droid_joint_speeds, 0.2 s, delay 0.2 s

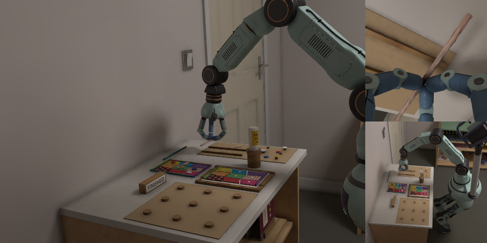R joints 18 29 94 7 41 -13, 513 -170 853, 12 -2 -99, 98 -17 13, 4, tips 0 -14 133, 7 5 133, -7 4 133. Torso joints 194. Base. Camera 51 1199 1253, 38 -90 -22, -93 -37 -7

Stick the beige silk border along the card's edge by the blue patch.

[-0.43, -0.17, 0.29, -0.31, -0.04, 1.73, 1.00, 0.000, 0.000, 0.000, 0.000, 0.000, 0.000, 0.000, 0.000, 0.000, 0.000, 0.000, 0.000, 0.00]
